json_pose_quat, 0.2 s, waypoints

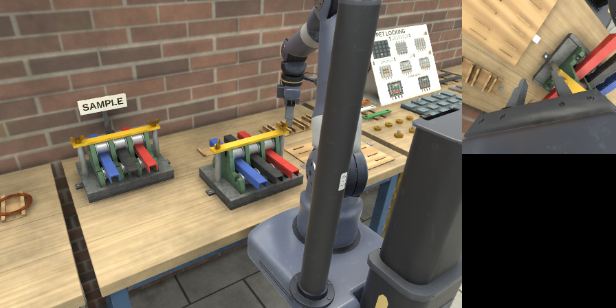R 423 -158 166, 0 1 -100, -81 58 0, 52. Base. Camera -390 533 633, 75 -44 -50, -50 -86 0
{"arm": {"position": [0.423, -0.158, 0.166], "rotation": [0.003, -0.456, 0.890, 0.001], "gripper": 0.052}, "base": [0.000, 0.000, 0.000]}

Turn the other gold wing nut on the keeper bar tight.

{"arm": {"position": [0.404, -0.146, 0.166], "rotation": [0.001, -0.457, 0.890, 0.001]}}
